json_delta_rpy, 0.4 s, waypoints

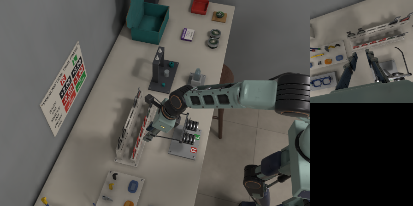R 622 13 174, 40 -4 -92, -9 -100 0, 33. Camera 489 653 1247, 10 -59 -80, -98 -18 0

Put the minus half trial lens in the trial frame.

{"arm": {"position": {"x": 42.6, "y": 30.6, "z": -59.5}, "rotation": {"roll": 0.1, "pitch": -0.4, "yaw": 0.0}}}
